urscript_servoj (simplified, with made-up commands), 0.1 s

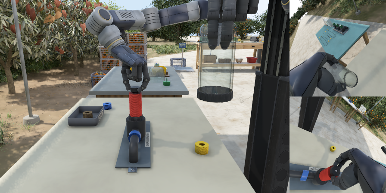R joints 3 80 -83 38 114 -96 -104, 514 6 195, 0 0 -100, -77 64 0, 27, tips 15 22 124, 24 64 126, 6 65 125, -10 40 66, -21 39 59. L joints 67 102 -79 102 66 -99 89, 480 380 357, 0 0 -100, -55 -84 0, 50, tips 15 -13 124, 23 -78 126, 5 -77 125, -10 -43 56, -22 -41 51. Torso joints 690. Base. Camera 718 706 369, -31 -91 -27, -95 32 -1
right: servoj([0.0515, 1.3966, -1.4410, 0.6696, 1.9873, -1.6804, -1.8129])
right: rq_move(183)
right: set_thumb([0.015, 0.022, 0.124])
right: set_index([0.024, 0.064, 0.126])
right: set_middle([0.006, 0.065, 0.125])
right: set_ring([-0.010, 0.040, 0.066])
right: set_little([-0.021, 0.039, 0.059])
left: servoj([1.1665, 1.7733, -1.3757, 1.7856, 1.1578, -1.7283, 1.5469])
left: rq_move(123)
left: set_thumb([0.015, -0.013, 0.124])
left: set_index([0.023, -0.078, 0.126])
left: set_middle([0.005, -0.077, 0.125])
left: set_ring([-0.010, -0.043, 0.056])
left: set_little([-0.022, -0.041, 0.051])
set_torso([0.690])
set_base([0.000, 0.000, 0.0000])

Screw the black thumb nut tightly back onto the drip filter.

right: servoj([0.0579, 1.3964, -1.4392, 0.6745, 1.9864, -1.6751, -1.8012])
right: rq_move(230)
right: set_thumb([0.016, 0.038, 0.121])
right: set_index([0.022, 0.055, 0.123])
right: set_middle([0.006, 0.058, 0.122])
right: set_ring([-0.010, 0.040, 0.063])
right: set_little([-0.021, 0.039, 0.056])
left: servoj([1.1651, 1.7737, -1.3756, 1.7846, 1.1582, -1.7291, 1.5472])
left: rq_move(163)
left: set_thumb([0.019, -0.064, 0.105])
left: set_index([0.021, -0.050, 0.118])
left: set_middle([0.006, -0.051, 0.115])
left: set_little([-0.021, -0.041, 0.051])
set_base([0.000, 0.000, -0.0003])
